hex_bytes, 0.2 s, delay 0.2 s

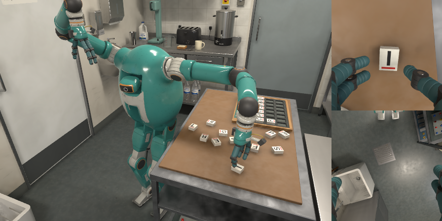R -393 292 1091, 0 100 0, 78 0 -62, 126, tips 0 -75 146, 12 74 147, -12 74 147. L 275 615 735, -2 100 1, -65 -1 -76, 48, tips 0 33 145, 12 -32 147, -12 -31 146. Base. Camera 679, -1 47 88, 100 2 0

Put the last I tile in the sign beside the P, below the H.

800800800800800800000800800800800800800800800800800802809800800800A358007E0800800821801800811801800800800
